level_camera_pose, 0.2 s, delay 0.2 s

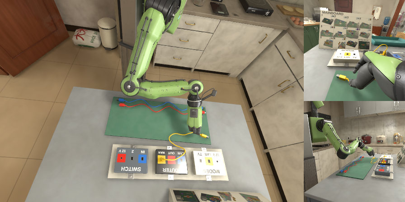R 315 630 222, 44 87 -20, -33 -5 -94, 12, tips 15 28 124, 15 65 125, 6 44 74, -10 40 66. Base. Camera 1538, 11 86 50, 99 -12 0
R579657305544587480467495406012t500500500i500500500m500500500r500500500 B500500500

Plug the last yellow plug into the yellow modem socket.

R582659304545587481468497405011
